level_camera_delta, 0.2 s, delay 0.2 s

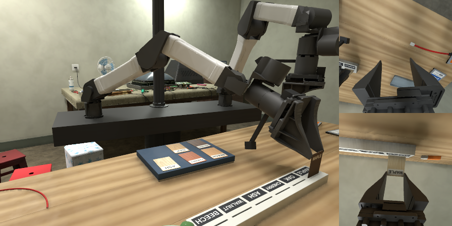R 307 184 437, 49 37 -79, 85 0 53, 45. L 366 118 684, -1 100 2, 53 -1 85, 75. Camera 254, 0 22 98, 100 0 0

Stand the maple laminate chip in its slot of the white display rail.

R499500501500500500515 L500500500
